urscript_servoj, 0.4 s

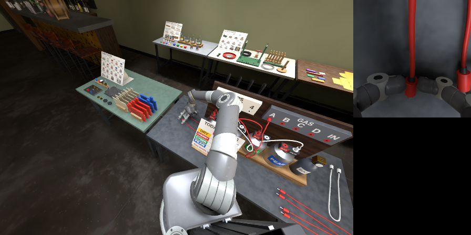R joints 36 77 46 69 -74 65 -109, 721 -131 771, 1 1 -100, -30 95 1, 11, tips 0 -19 157, 30 108 170, 0 15 159, -30 107 170. Torso joints 804. Base. Camera 15 142 1669, 62 -12 -77, -19 -98 0
servoj([0.6325, 1.3497, 0.7978, 1.2008, -1.2919, 1.1365, -1.8977])
rq_move(237)
set_thumb([0.000, -0.019, 0.157])
set_index([0.030, 0.108, 0.170])
set_middle([0.000, 0.015, 0.159])
set_ring([-0.030, 0.107, 0.170])
set_torso([0.804])
set_base([0.000, 0.000, 0.0000])

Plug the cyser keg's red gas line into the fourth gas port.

servoj([0.6317, 1.3324, 0.7937, 1.2138, -1.2953, 1.1349, -1.8859])
rq_move(255)
set_thumb([0.000, -0.006, 0.151])
set_middle([0.000, -0.006, 0.146])
set_ring([-0.030, 0.100, 0.175])
